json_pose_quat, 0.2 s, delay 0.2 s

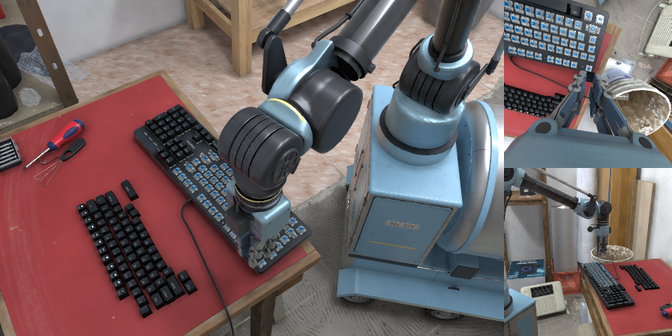R 588 530 100, 0 0 -100, -78 63 0, 14. Camera 533 871 763, 11 -60 -79, -98 -19 1
{"arm": {"position": [0.588, 0.530, 0.100], "rotation": [0.002, -0.432, 0.902, 0.001], "gripper": 0.014}}

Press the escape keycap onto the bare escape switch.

{"arm": {"position": [0.589, 0.529, 0.072], "rotation": [0.001, -0.428, 0.904, 0.001], "gripper": 0.008}}
